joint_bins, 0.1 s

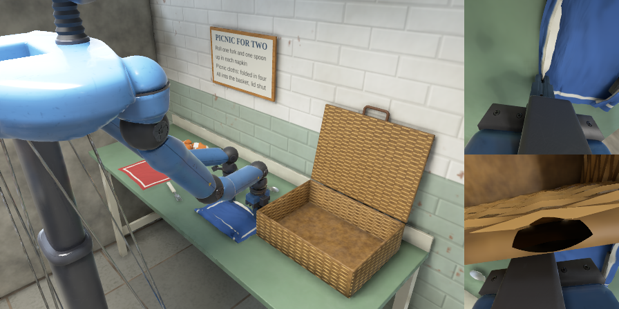R joints -14 30 51 0 -81 105, 586 -87 834, 0 0 -100, -100 1 0, 2. L joints -14 31 49 0 -80 -76, 589 85 834, 0 0 -100, -100 1 0, 4. Torso joints 775. Base. Camera -274 -946 1772, 57 67 -47, 75 -66 -3

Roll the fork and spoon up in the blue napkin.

128 125 137 128 122 128 10 128 124 138 128 121 128 13 128 128 128 128
